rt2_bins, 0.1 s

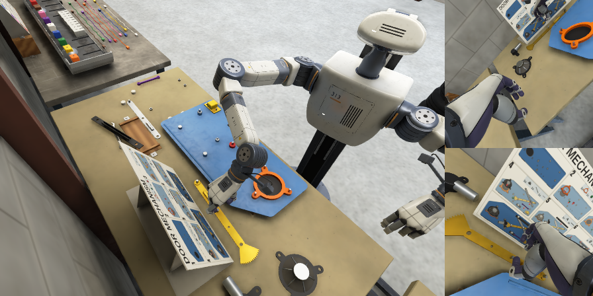R 672 -133 70, 0 0 -100, 96 -27 0, 23, tips 16 21 106, 16 73 107, 6 44 74, -10 40 66, -22 39 60. L 419 300 164, 0 0 -100, -91 42 0, 27, tips 15 -26 124, 24 -67 126, 6 -67 125, -10 -40 66, -21 -39 59. Base. Camera 979 69 826, -52 -37 -77, -64 77 6

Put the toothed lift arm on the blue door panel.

0 128 128 120 128 128 128 194 128 128 128 128 128 128 128 128 128 128 128 128 128 128 128 128 128 128 128 128 128 185 128 128 128 128 128 128 128 128 128 128 128 128 128 128 128 128 128 128
